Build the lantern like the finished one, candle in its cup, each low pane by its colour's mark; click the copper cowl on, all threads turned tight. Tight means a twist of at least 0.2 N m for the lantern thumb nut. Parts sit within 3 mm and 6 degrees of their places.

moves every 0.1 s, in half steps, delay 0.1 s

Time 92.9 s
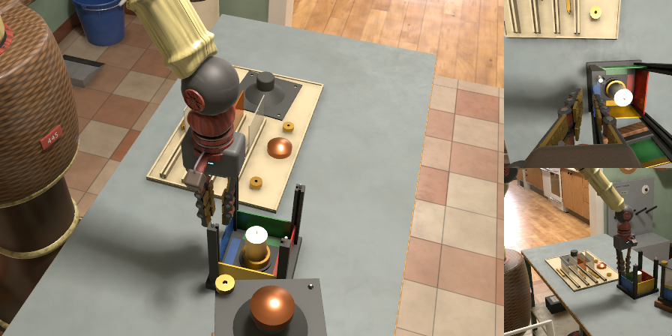C546 R485688409500600500596500473020e424538448

R423488576
R427492584501502502500
R435492590
R443492596501502502500
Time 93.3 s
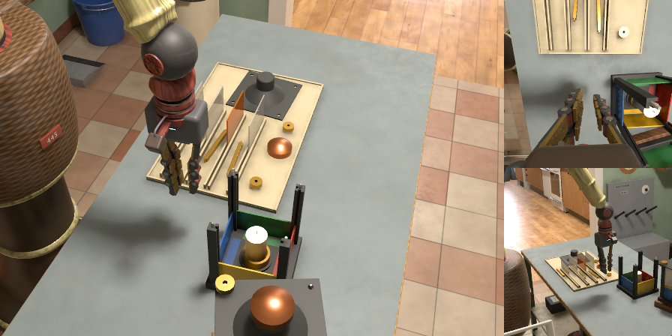C546 R470685426500600499596500472020e416529458

R452492601
R465492606503502500500
R476490610503502500500
R487490611503502500500
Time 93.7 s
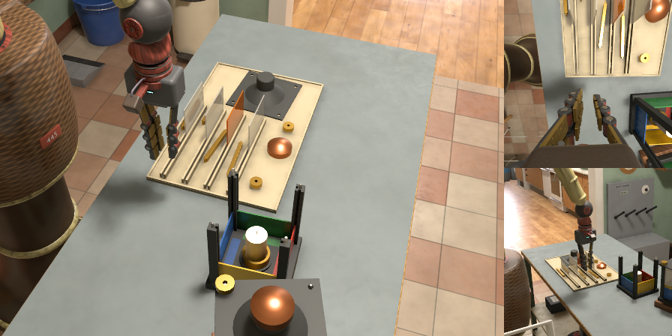C546 R461684448500600499596499471020e411523470

R497492610503502500500
R506492608503502500500
R510494602503502500500
R510506583
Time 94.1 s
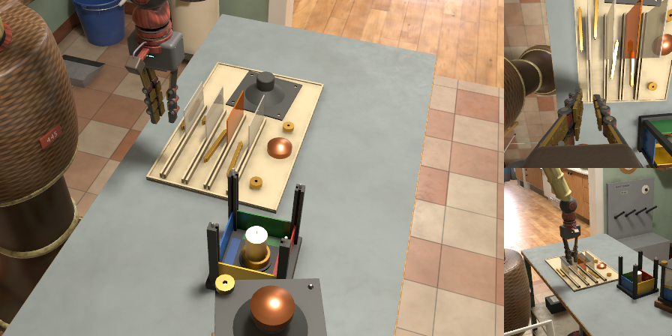C546 R460683472500600499595500470020e411521482

R508522562
R506530535
R503530513
R501516502
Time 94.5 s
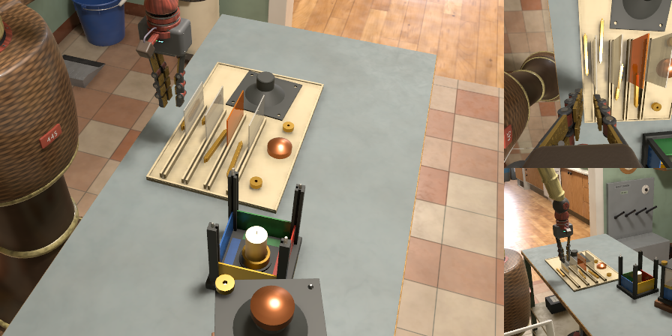C546 R462688483500600499595500469020e416525486

R497504500
hold
hold
R490502503500502500500
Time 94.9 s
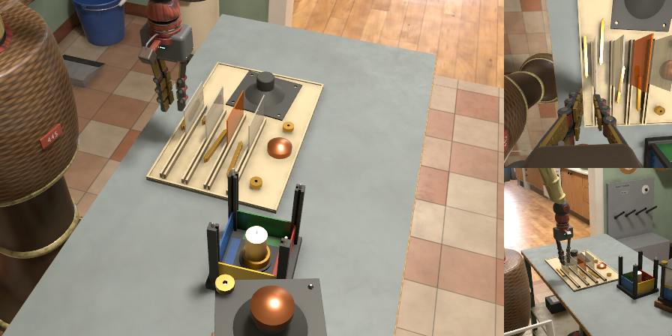C546 R462690483500600500595500469020e417525486

R482506507500502500480
R484504506
hold
hold
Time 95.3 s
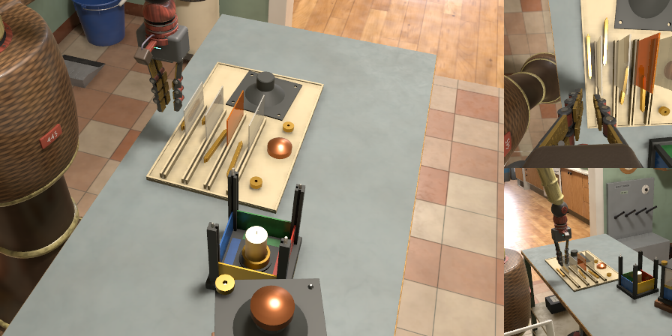C546 R460691484500600500595500468019e416526487

hold
hold
hold
hold
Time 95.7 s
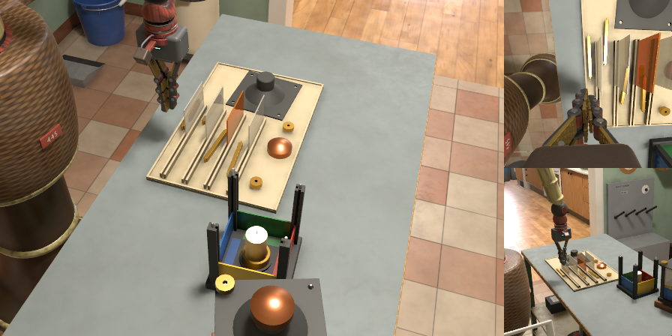C546 R460691484500600500595500468000e416526487

R497500500
R499512498
R499530498
R497550500
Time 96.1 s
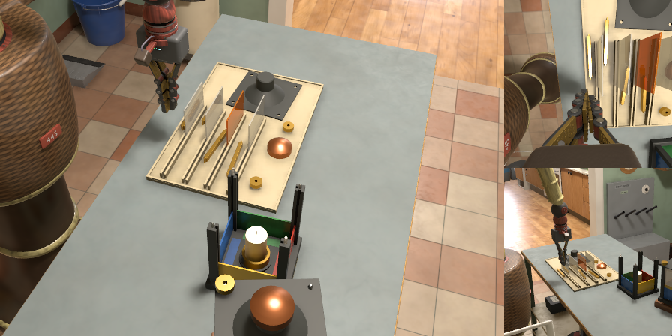C546 R460692484500600500595500468000e418527487

R497564500
R497564500
R497554500
R497540500
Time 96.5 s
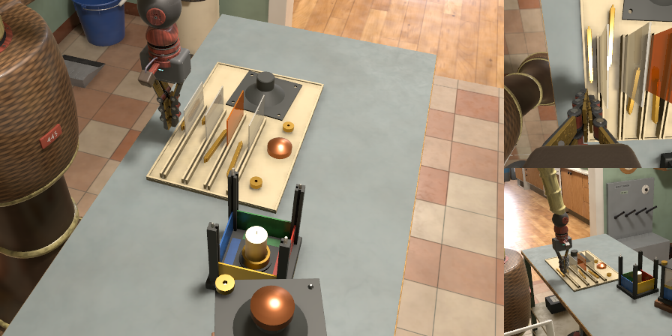C546 R460707484499600500595501468000e429538486

R497526500
R499512508
R503502519
R509496532
